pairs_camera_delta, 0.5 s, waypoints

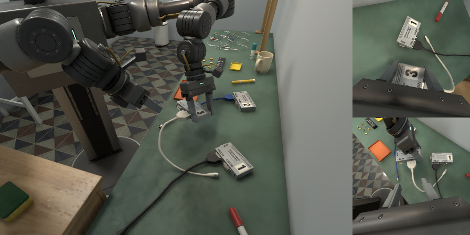R -72 -40 561, 51 33 79, 65 46 -61, 54. L 90 -9 668, 20 95 24, -82 30 -49, 64. Camera 554, -4 -75 -66

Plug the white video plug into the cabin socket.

R: position x=-1 y=-1 z=-1 rotation rx=+0.1 ry=-0.2 rz=+0.0 | L: position x=+184 y=+15 z=+32 rotation rx=+5.5 ry=+16.0 rz=+6.3 grip=-10
